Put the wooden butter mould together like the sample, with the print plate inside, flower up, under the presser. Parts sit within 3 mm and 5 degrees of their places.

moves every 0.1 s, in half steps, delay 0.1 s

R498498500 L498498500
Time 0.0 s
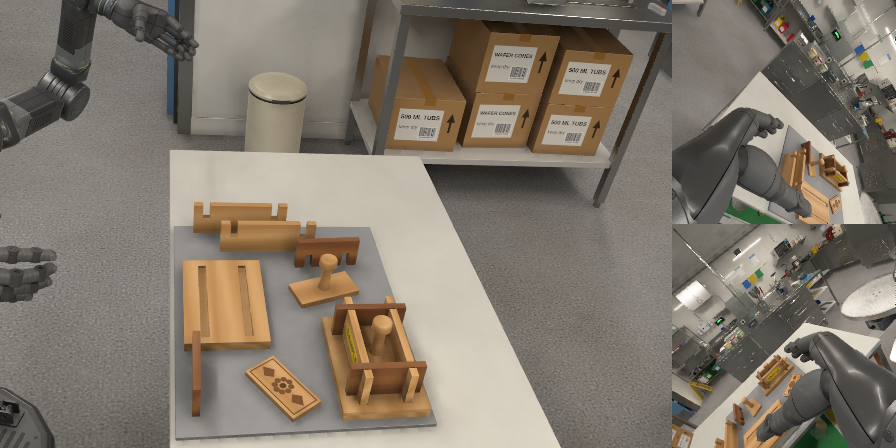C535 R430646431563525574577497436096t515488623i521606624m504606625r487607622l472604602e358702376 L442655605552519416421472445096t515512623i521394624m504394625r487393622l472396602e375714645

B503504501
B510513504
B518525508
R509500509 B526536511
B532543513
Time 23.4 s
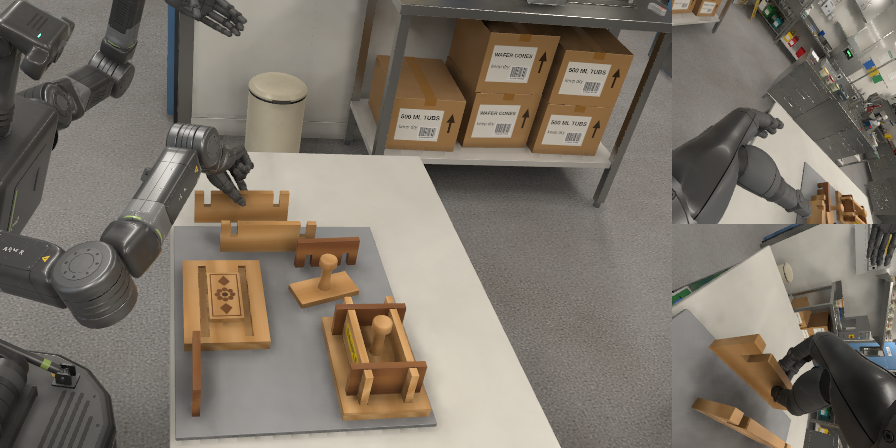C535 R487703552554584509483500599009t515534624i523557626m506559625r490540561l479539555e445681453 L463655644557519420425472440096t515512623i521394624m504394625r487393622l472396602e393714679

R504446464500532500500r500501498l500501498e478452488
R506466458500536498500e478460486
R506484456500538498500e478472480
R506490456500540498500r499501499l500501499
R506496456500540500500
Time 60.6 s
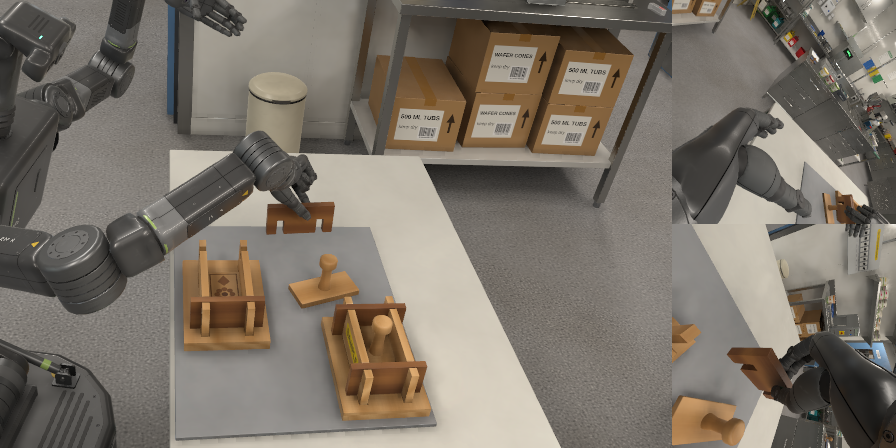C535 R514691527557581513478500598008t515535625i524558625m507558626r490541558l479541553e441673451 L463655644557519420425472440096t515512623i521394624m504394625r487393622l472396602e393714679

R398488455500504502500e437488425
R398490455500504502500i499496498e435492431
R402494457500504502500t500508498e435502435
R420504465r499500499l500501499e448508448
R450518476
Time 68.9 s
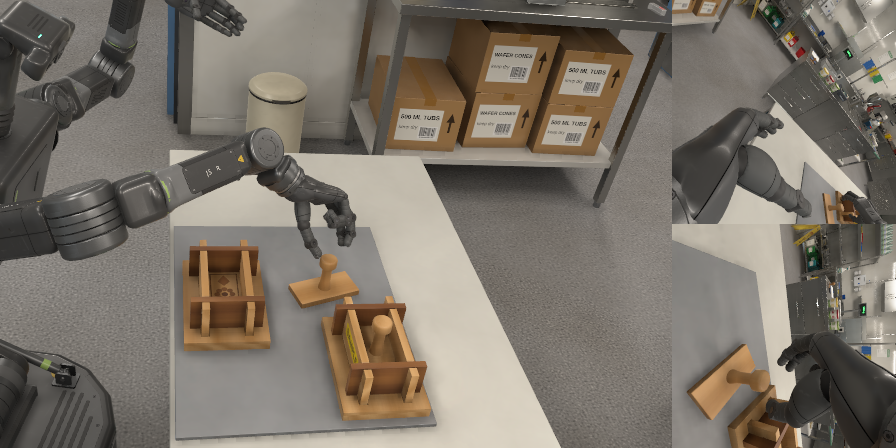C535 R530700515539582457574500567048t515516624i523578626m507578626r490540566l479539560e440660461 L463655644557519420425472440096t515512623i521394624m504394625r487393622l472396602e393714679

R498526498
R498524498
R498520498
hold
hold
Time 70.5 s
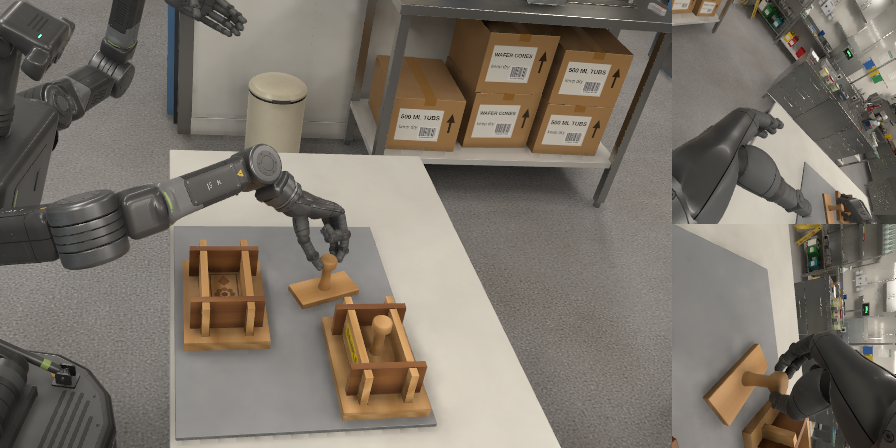C535 R530708515539582457574500567023t515527624i524566626m506565625r490540565l478539558e441663460 L463655644557519420425472440096t515512623i521394624m504394625r487393622l472396602e393714679

R496452498t503530489i498482494m499485494r500500497l501501498e492478510
R494426496500496500500t503529489l501501498
R486416494502490500500t503528490i497483495m499486495r500500497l500500498
R472426486502478502500t503526491i497485496m500488496r500501497l500500498
R458442478504468504500t503524492i497487496m500489496l500500498
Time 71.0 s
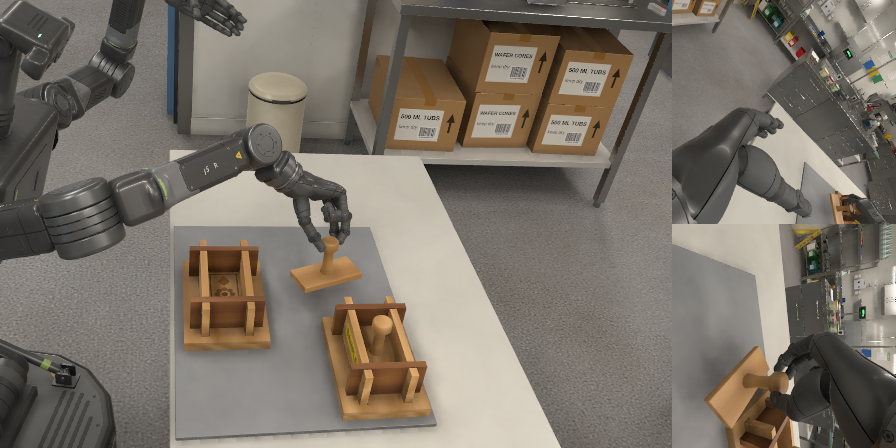C535 R529695515540582459572500570022t514527624i525564625m505564625r490540561l479540555e439659460 L463655644557519420425472440096t515512623i521394624m504394625r487393622l472396602e393714679

R450464474504460504500t503522493i497488496m500490496r500501498l500501498
R448476472504460504500t503519494i498489496m500491496r500501498l500501498
R450486474504460504500t503518495i498490497m500492497e476520444
R452486476504460506500t502517496r500501499l500501499
R450486476504458506500t502517495r500501499
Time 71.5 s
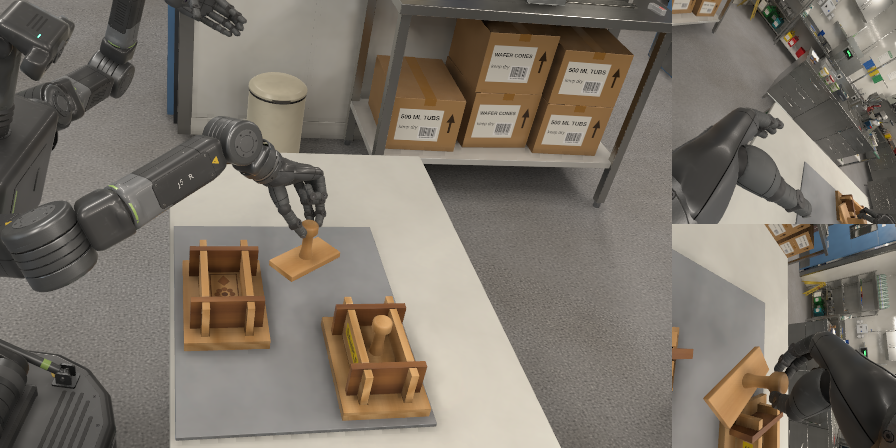C535 R518686510548584476546500589023t515527624i524565626m506564625r490541557l478541552e432662445 L463655644557519420425472440096t515512623i521394624m504394625r487393622l472396602e393714679

R450486476504458506500t502518495
R450486474504458504500r499501499
R450486474504458504500t502519494i498489496
R452488474504458506500t501520494m500491496
R452488474504460506500e492516482
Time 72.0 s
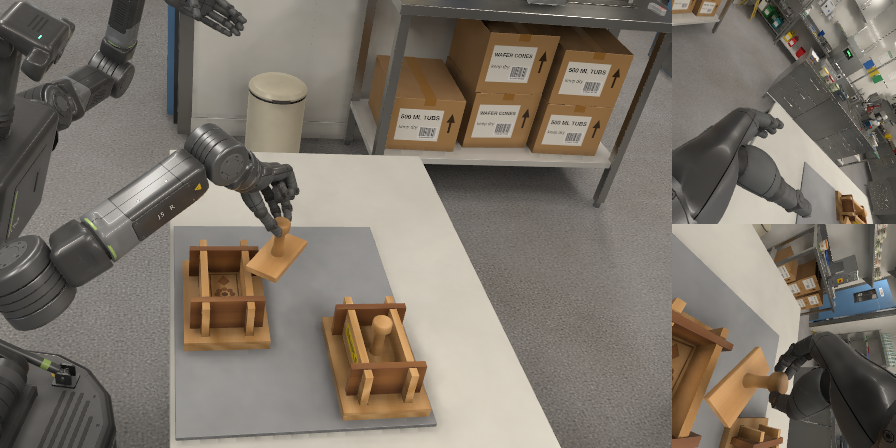C535 R506683505550587497511498599023t515527624i524565626m506564625r490542556l478542551e428669435 L463655644557519420425472440096t515512623i521394624m504394625r487393622l472396602e393714679

R452488474504460506500t502522493i499488496
R452486476502458504500t502523492i498487496m500490496
R454488476502458504500t502524492i498487496
R456494476504460506500
R464508480502470506500
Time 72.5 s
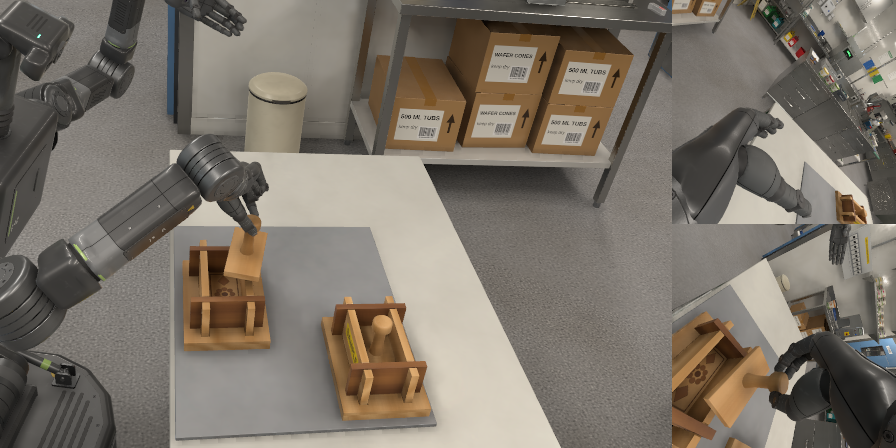C535 R494681500544588516475495597022t515527624i524565625m506564625r490543556l478542551e426674431 L463655644557519420425472440096t515512623i521394624m504394625r487393622l472396602e393714679

R476522486502480504500
R486518494
Rt502523493
hold
hold
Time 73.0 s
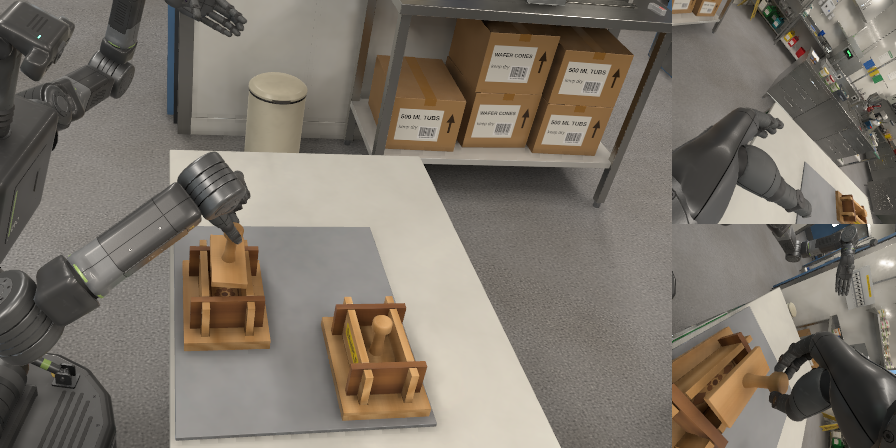C535 R488684498538589525460492591022t515527624i524565625m506564625r490543556l478542551e426678429 L463655644557519420425472440096t515512623i521394624m504394625r487393622l472396602e393714679

R500504498496498508500
R502510496494496512500t502522493i498488496
R502512498496498510500
R498508498e500496500
R496504498
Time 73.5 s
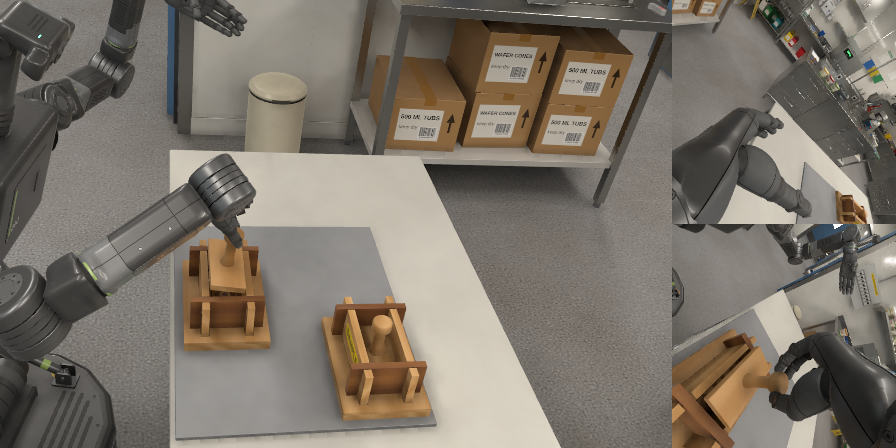C535 R489686497532592523459492591022t515527624i524565625m506564625r490543556l478542551e428677431 L463655644557519420425472440096t515512623i521394624m504394625r487393622l472396602e393714679

R496502496
R498500494500500500500
R500500492
R500502496496500500500
R500504502492498498500
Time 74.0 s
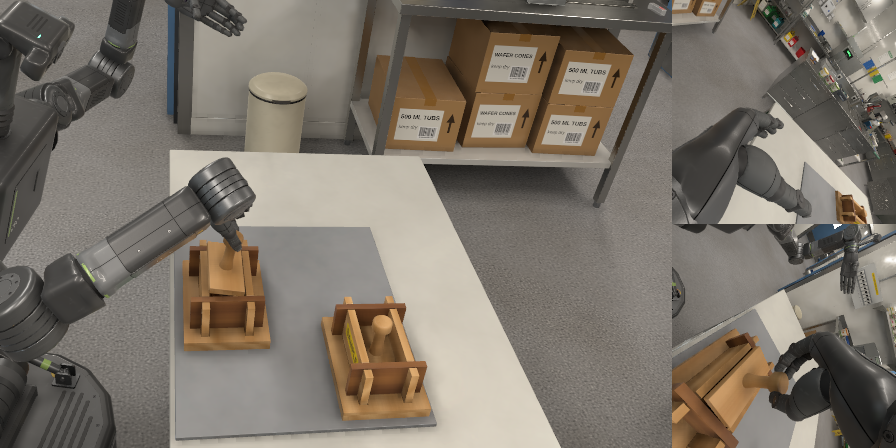C535 R489687497532592522459492591022t515527624i524565625m506564625r490543556l478542551e427677431 L463655644557519420425472440096t515512623i521394624m504394625r487393622l472396602e393714679

R500502506
R502500504498500496500
R496502498502500490500
R486504496504500482500
R480506494504500480500
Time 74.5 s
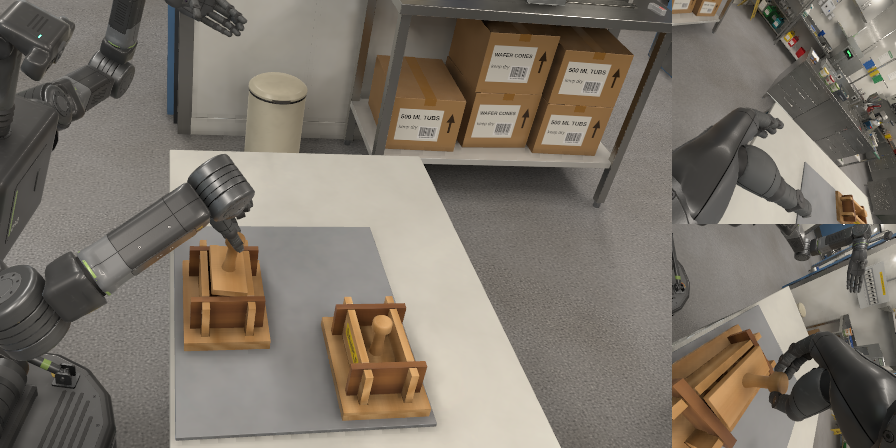C535 R489688497537591520458497591022t515527624i524565625m506564625r490543556l478542551e427677431 L463655644557519420425472440096t515512623i521394624m504394625r487393622l472396602e393714679

R480508496504500480500
R488506496
R494502498502500496500
hold
hold
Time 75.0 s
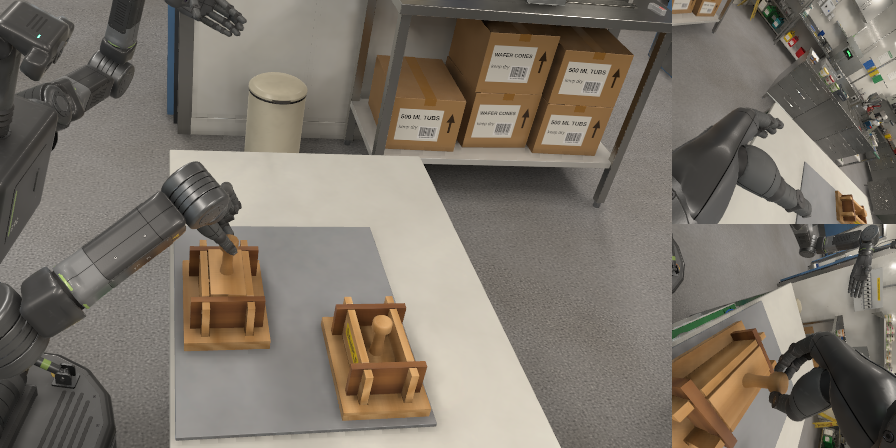C535 R486690497546586522458499591022t515527624i524565625m506564625r490543556l478542551e422680425 L463655644557519420425472440096t515512623i521394624m504394625r487393622l472396602e393714679

hold
R496508498
R496522498
R496532498
R496534498e490508490
R498530498e492508492
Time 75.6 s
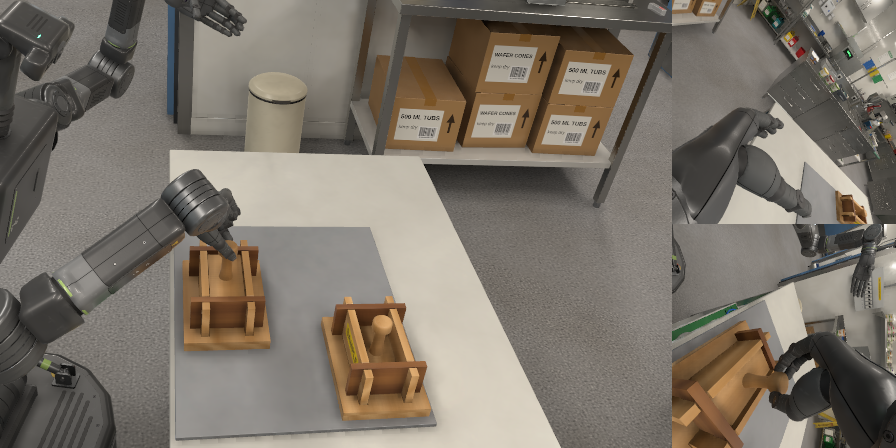C535 R486694497546586522458499591022t515527624i524565625m506564625r490543556l478542551e421683424 L463655644557519420425472440096t515512623i521394624m504394625r487393622l472396602e393714679

R498522498
R498518500
R498512500
R498506498
hold
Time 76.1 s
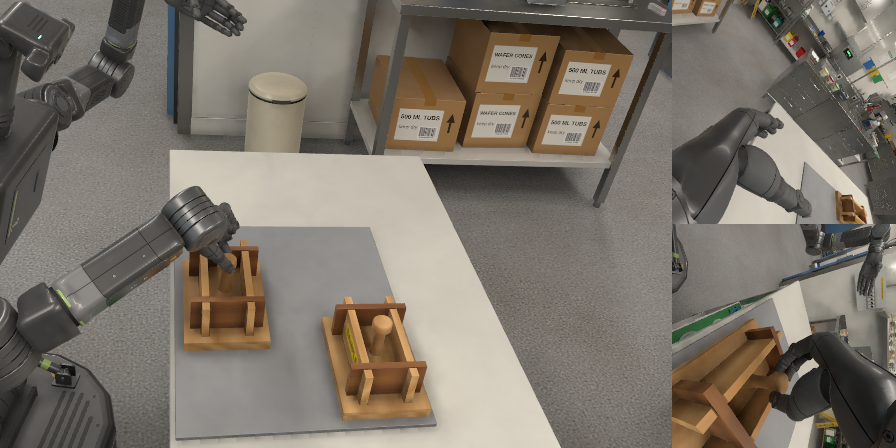C535 R486700497546586522458499591022t515527624i524565625m506564625r490543556l478542551e420685423 L463655644557519420425472440096t515512623i521394624m504394625r487393622l472396602e393714679

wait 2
Rt500511497i499494498m500495498
Rt501500500i500499500m500499500
Rt500499500i500501500m500501500
Rt500499500i500502500m500502500
Rt500499500i500502500m500502500
Rt500498500i500503500m500503500
Rt500492500i500508500m500509500r500500503l501498502
Ri500508500m500509500r500499504l501498503
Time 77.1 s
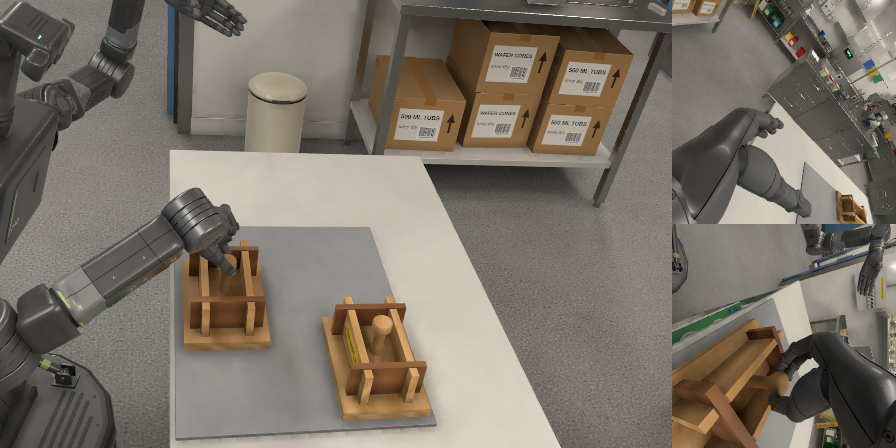C535 R486700497546586522458499591029t515524624i524568625m506567625r490543556l478542551e420685422 L463655644557519420425472440096t515512623i521394624m504394625r487393622l472396602e393714679

Rt500495500r500498507l501498506
hold
Rr500500503l500499503
Rr500500502l500500502
R496488500r500500502
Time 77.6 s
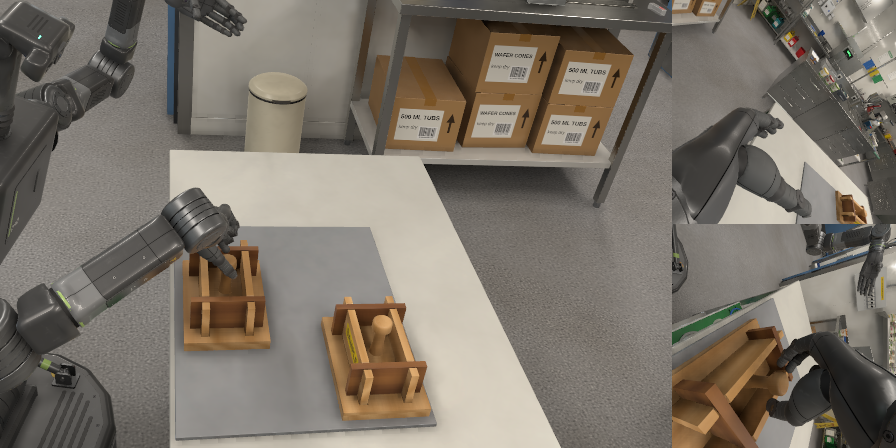C535 R486700497546586522458499591044t515517624i524576625m506576625r490541564l478539558e420685422 L463655644557519420425472440096t515512623i521394624m504394625r487393622l472396602e393714679

R496468500l501500502
R498444498r500500502
R498428496
R494420486e506466514
R488420468e494464508
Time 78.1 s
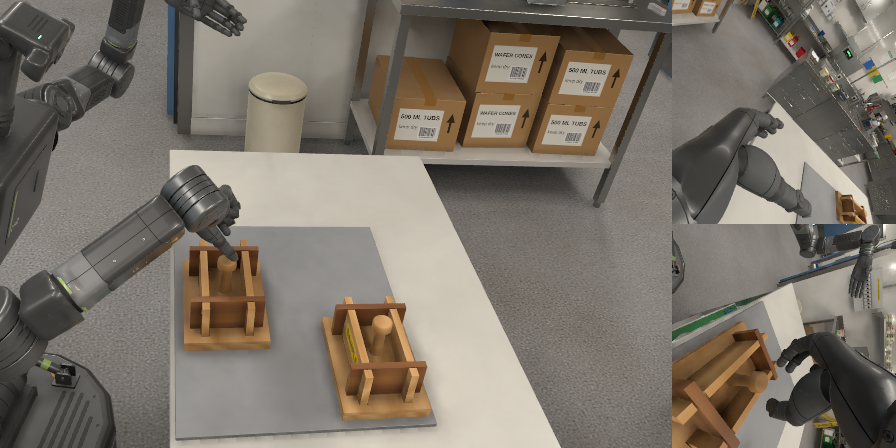C535 R486689497546586522458499591044t515517625i524576625m506576625r490541566l479539560e422681425 L463655644557519420425472440096t515512623i521394624m504394625r487393622l472396602e393714679

R481432442e480476494
R475452418e470490482
R475470416
R477480432
R486490458
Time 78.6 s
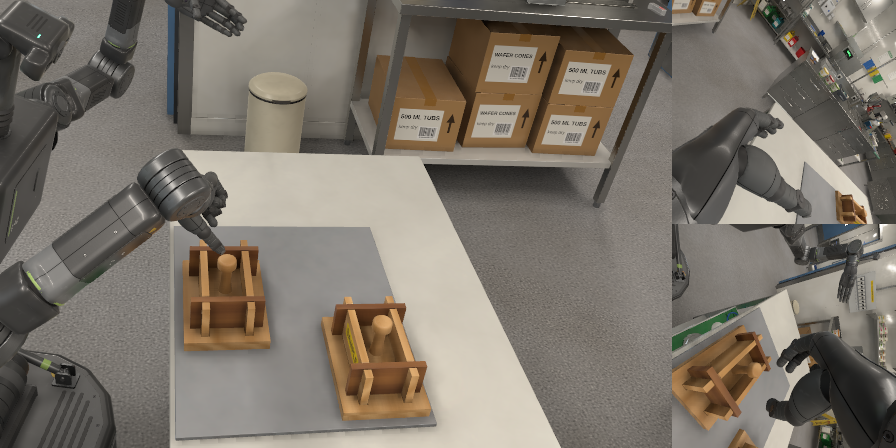C535 R481676481547586522458499591044t515517625i524576625m506576625r490541566l479539560e416676423 L463655644557519420425472440096t515512623i521394624m504394625r487393622l472396602e393714679

hold
R498498496
hold
hold
hold
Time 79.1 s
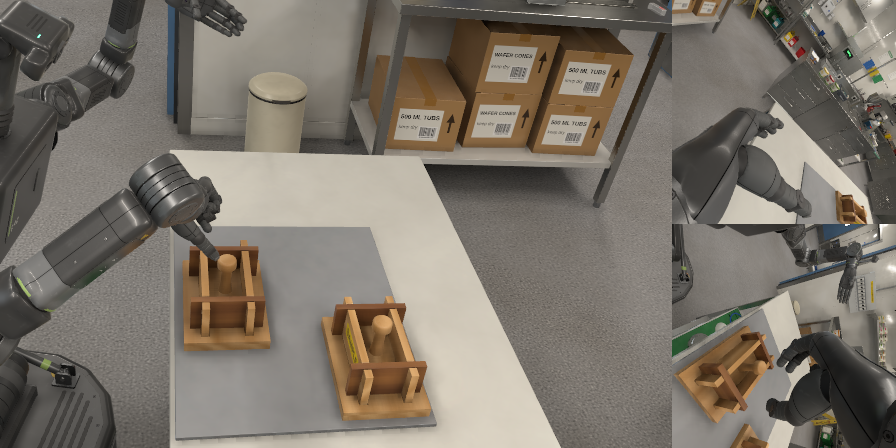C535 R480675477546586522458499591044t515517625i524576625m506576625r490541566l479539560e415677421 L463655644557519420425472440096t515512623i521394624m504394625r487393622l472396602e393714679

hold
hold
hold
hold
hold
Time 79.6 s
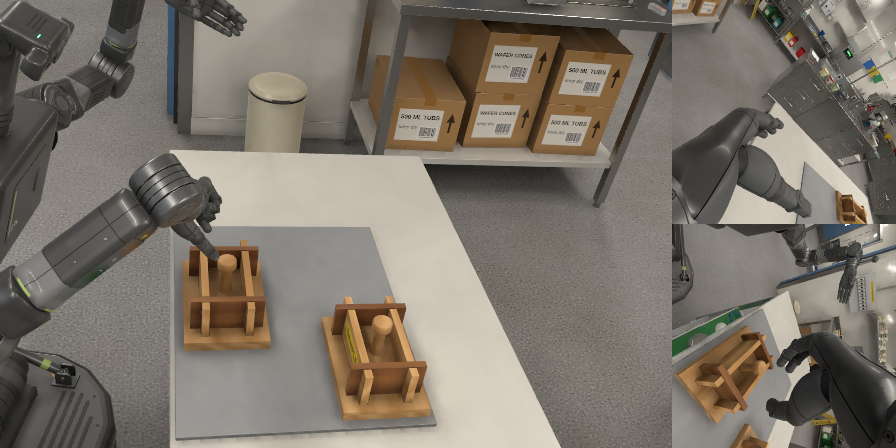C535 R480675477546586522458499591044t515517625i524576625m506576625r490541566l479539560e415677421 L463655644557519420425472440096t515512623i521394624m504394625r487393622l472396602e393714679

done
